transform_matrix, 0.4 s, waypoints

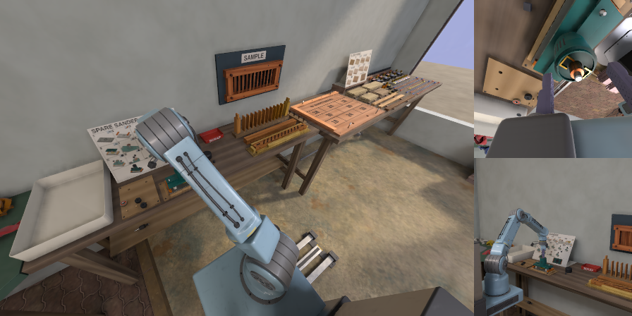R 632 126 123, 1 0 -100, -69 -72 0, 67. Base. Camera 10 141 686, 61 -38 -70, -53 -85 0
matrix: 0.723 -0.691 0.005 0.632 -0.691 -0.723 -0.003 0.126 0.006 -0.002 -1.000 0.123; gripper: 0.067
base: 0.000 0.000 0.000

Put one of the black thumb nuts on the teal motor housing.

matrix: 0.891 -0.455 0.008 0.628 -0.455 -0.891 0.001 0.175 0.006 -0.004 -1.000 0.173
